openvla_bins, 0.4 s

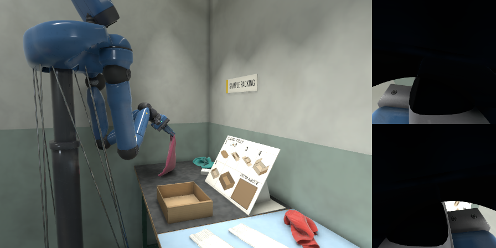R -83 59 1376, 69 66 28, 66 -74 13, 3. L -114 51 1467, 69 67 28, -66 74 -14, 3. Base. Camera 462, -1 -100 -10

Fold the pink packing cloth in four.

128 128 128 128 128 128 10 128 128 128 128 128 128 9 128 128 128
